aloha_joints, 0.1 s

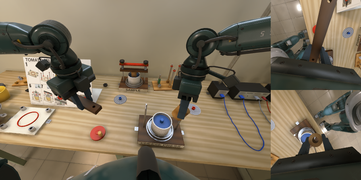R joints 130 33 -123 115 -49 76 -6, 342 -130 257, -24 0 -97, -91 36 23, 39. L joints 126 55 -111 128 -69 85 -46, 341 202 268, 0 -1 -100, 92 -40 0, 29. Torso joints 491. Base. Head 5 42. Camera 113 7 546, 74 6 -67, 9 -100 0
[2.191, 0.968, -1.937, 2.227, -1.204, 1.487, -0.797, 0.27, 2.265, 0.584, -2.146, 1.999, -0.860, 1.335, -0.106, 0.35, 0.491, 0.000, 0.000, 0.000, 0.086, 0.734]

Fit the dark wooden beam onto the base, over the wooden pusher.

[2.245, 1.007, -1.927, 2.217, -1.158, 1.542, -0.688, 0.21, 2.256, 0.535, -2.192, 1.962, -0.831, 1.297, 0.010, 0.31, 0.493, 0.000, 0.000, 0.000, 0.083, 0.734]
